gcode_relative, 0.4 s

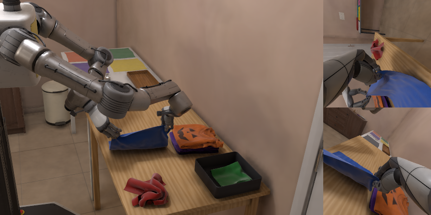R 656 -141 919, 0 14 -99, 0 99 14, 0, tips 18 47 132, 25 60 135, 6 59 134, -11 55 131. L 425 -142 915, 70 14 -70, -10 99 10, 0, tips 18 -48 132, 25 -61 136, 6 -59 135, -11 -54 131. Base. Camera 263 -1555 1747, 23 87 -44, 97 -23 4

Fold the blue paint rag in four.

T1 G91 G1 X1.1 Y1.8 Z-0.3
T2 G91 G1 X0.5 Y1.2 Z-0.3
